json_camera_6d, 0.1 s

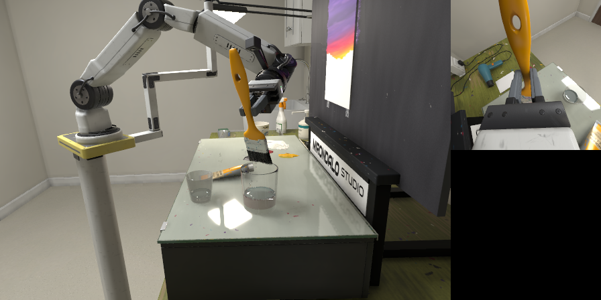R 48 -78 569, -45 59 -67, -85 -7 52, 14. Camera 1233, -5 -96 -29
{"arm": {"position": [0.048, -0.078, 0.569], "rotation": [-0.262, -0.803, -0.536, -0.853, -0.068, 0.518], "gripper": 0.014}}

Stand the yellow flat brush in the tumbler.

{"arm": {"position": [0.048, -0.041, 0.579], "rotation": [-0.280, -0.782, -0.557, -0.852, -0.066, 0.520], "gripper": 0.000}}
